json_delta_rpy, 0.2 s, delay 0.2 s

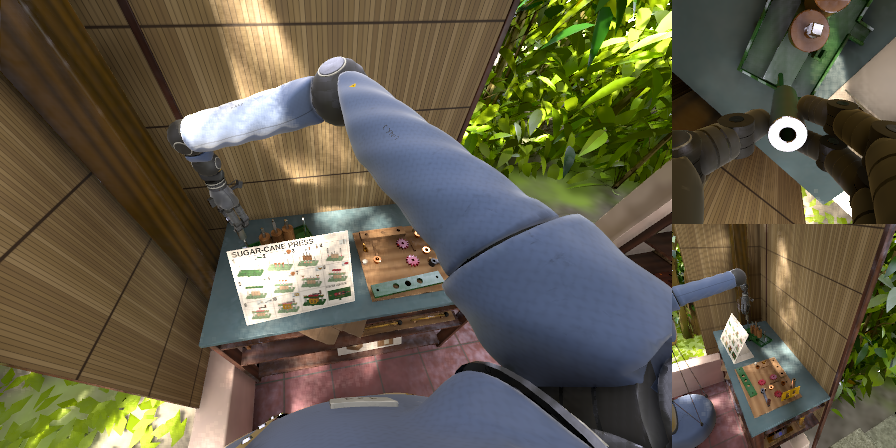R 809 224 247, 0 -2 -100, -76 -65 1, 18, tips 0 -22 176, 15 20 178, -15 18 178. Base. Head -13 46. Camera 138 -19 869, 68 -15 -72, -22 -98 0

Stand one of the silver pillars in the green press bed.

{"arm": {"position": {"x": 0.5, "y": -1.2, "z": -5.3}, "grip": 0.02}}
